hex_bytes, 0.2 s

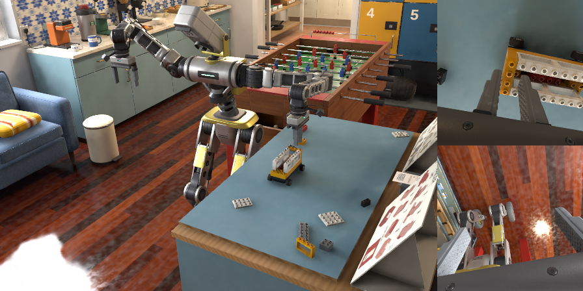R -454 601 1887, 0 100 0, -85 0 53, 110. L 277 783 1563, 0 100 0, -55 0 -83, 23. Base. Camera 1743, -2 45 89, 100 5 0

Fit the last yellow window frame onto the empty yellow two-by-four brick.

800800800800800800000A5082E7ED7FE83F8DCA35800800800
